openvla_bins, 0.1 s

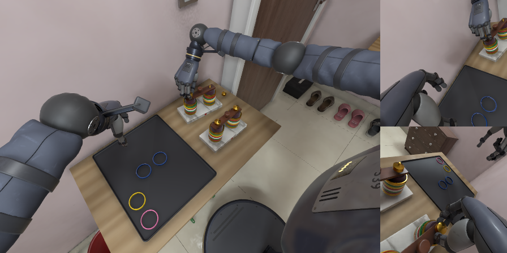R 0 -139 724, 4 57 82, -52 71 -47, 18, tips 15 29 124, 24 62 126, 6 62 125, -10 41 65, -21 39 59. L -186 12 479, 3 57 82, 27 79 -56, 64, tips 15 -7 124, 24 -86 126, 6 -86 126, -10 -40 66, -21 -38 59. Base. Camera 645, -3 -57 -82

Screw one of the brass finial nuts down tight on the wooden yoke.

128 127 128 129 138 142 5 128 128 128 128 128 128 128 128 128 128 128 127 128 128 128 128 128 128 128 128 128 170 128 128 128 128 128 128 128 128 128 128 128 128 128 128 128 128 128 128
